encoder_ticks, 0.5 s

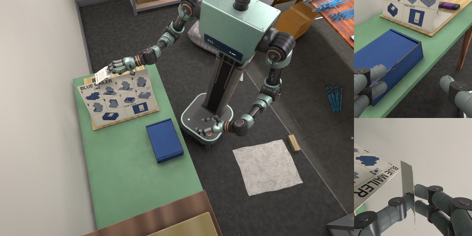R joints -10 27 125 -36 -59 58, 535 -452 1115, 80 -57 -18, 15 -10 98, 0, tips 0 -5 145, 12 8 146, -12 7 147. L joints -11 16 110 69 -75 5, 423 110 946, 27 -80 -53, -96 -16 -23, 67, tips 0 43 146, 12 -41 146, -12 -41 147. Torso joints 810. Base. Camera 893 269 2038, -35 -25 -90, -61 79 2
1932,2352,3467,1644,1374,2710,0,0,-5,145,12,8,146,-12,7,147,1928,2228,3301,2836,1193,2103,67,0,43,146,12,-41,146,-12,-41,147,810,0,0,2048

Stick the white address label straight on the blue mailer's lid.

1929,2362,3467,1647,1372,2720,0,0,4,140,12,2,144,-12,-2,143,1927,2223,3305,2830,1191,2104,67,0,43,145,12,-41,146,-12,-41,147,810,-22,103,2218
